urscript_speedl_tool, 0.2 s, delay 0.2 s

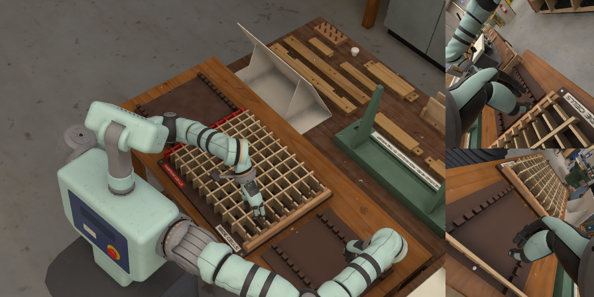R 372 1498 762, 10 99 -13, -59 17 79, 12, tips 13 27 104, 18 52 106, 4 52 106. L 80 1433 897, 0 100 0, -60 0 80, 20, tips 12 -23 105, 18 -55 105, 4 -56 105. Base. Camera 1585, 0 78 62, 100 0 0

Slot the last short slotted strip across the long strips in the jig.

speedl(in_tool([0.000, -0.041, 0.055, 0.02, 0.00, -0.01]), a=5) # right
rq_move(216) # right
set_thumb([0.000, 0.000, 0.000]) # right
set_index([0.000, 0.000, 0.000]) # right
set_middle([0.000, 0.000, 0.000]) # right
speedl(in_tool([0.000, 0.000, 0.000, 0.00, 0.00, 0.00]), a=5) # left
rq_move(192) # left
set_thumb([0.000, 0.000, 0.000]) # left
set_index([0.000, 0.000, 0.000]) # left
set_middle([0.000, 0.000, 0.000]) # left
set_base([0.000, 0.000, 0.00])
